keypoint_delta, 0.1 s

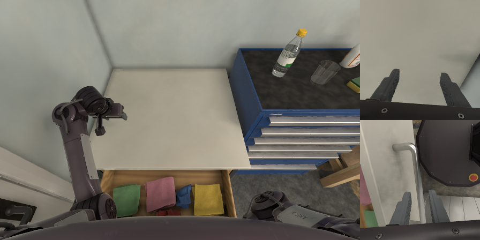R -63 775 -49, 0 95 31, -1 31 -95, 28. L -271 578 425, 0 93 37, -100 0 0, 66. Base. Head 0 54. Camera 1519, 0 81 58, 100 0 0

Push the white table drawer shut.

R499505501 L500500500 B500500500
